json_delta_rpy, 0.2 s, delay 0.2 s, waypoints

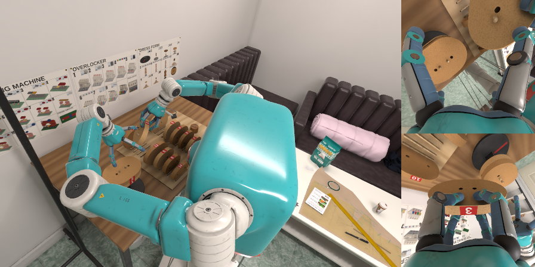R 441 -213 273, 40 40 -83, 22 83 51, 26, tips 0 -20 122, 21 0 122, 0 20 122, -21 0 122. L 450 -62 266, -29 -36 -89, -1 -92 38, 126, tips 0 87 114, 87 0 114, 0 -87 114, -87 0 114. Base. Camera 58 477 917, 13 -75 -65, -95 -28 13

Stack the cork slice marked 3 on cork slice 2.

{"right": {"position": {"x": -11.4, "y": 33.2, "z": -0.4}, "rotation": {"roll": 3.0, "pitch": -10.4, "yaw": 13.0}, "grip": 0.10, "thumb": {"thumb_x": 0.0, "thumb_y": 32.3, "thumb_z": -23.6}, "index": {"index_x": -43.6, "index_y": 0.0, "index_z": -38.9}, "middle": {"middle_x": 0.0, "middle_y": -43.5, "middle_z": -39.1}, "ring": {"ring_x": 41.6, "ring_y": 0.0, "ring_z": -36.6}}, "left": {"position": {"x": -2.4, "y": -10.0, "z": 13.2}, "rotation": {"roll": -1.5, "pitch": 6.9, "yaw": 14.3}, "thumb": {"thumb_x": 0.0, "thumb_y": -0.4, "thumb_z": -0.6}, "index": {"index_x": 0.3, "index_y": 0.0, "index_z": -0.2}, "middle": {"middle_x": 0.0, "middle_y": -0.3, "middle_z": -0.2}, "ring": {"ring_x": 0.8, "ring_y": 0.0, "ring_z": 0.5}}, "base": {"forward": 0.8, "left": 0.0, "turn_left": 0.0}}
